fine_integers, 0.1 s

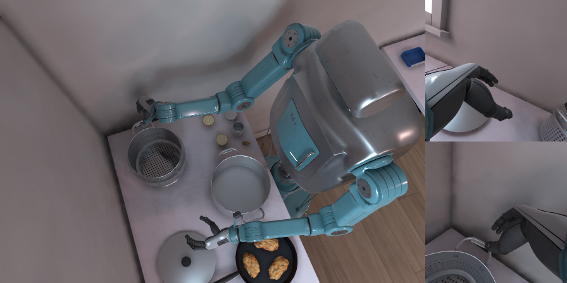R 588 -359 213, 35 -5 -93, 12 -99 10, 32, tips 15 23 125, 21 70 125, 4 71 125. L 528 141 164, 54 -73 -42, -82 -57 -7, 73, tips 15 -3 124, 21 -90 126, 4 -91 125. Base. Camera 507 281 1380, -12 -34 -93, -94 33 0
58821,-35873,21303,30106,2054,5427,3199,1536,2332,12460,2105,7012,12519,416,7051,12540,52785,14133,16383,20403,-11200,13530,7268,1533,-301,12449,2107,-8992,12561,412,-9146,12529,0,0,0

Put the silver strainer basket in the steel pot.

58853,-35851,21261,30108,2057,5423,3194,1548,2306,12463,2104,6987,12549,419,7006,12590,54383,11664,16878,22258,-12614,11438,5137,1532,-1536,12448,2107,-7895,12562,412,-7939,12529,-8,4,1
